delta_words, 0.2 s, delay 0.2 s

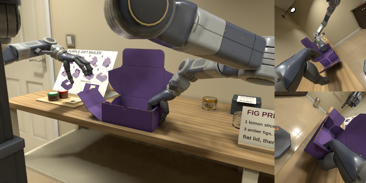R 87 308 771, 3 100 -1, -89 4 46, 4, tips 15 39 121, 21 58 123, 5 59 123, -12 59 121, -27 62 109. L -264 166 946, 40 89 -20, -80 45 40, 84, tips 15 1 124, 21 -98 125, 4 -99 125, -12 -99 122, -28 -99 105. Base. Camera 329, 0 23 97, 100 -2 0

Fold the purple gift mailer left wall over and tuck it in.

R down 12 near 2 tipnear 1 tipright 1 close 4t503520491i499489496m500498499r500498499l500500500 L left 12 down 32 away 6 tipnear 2 tipright 3 close 26t500487500i500514500m500512500r500512500l500515504 B500500500
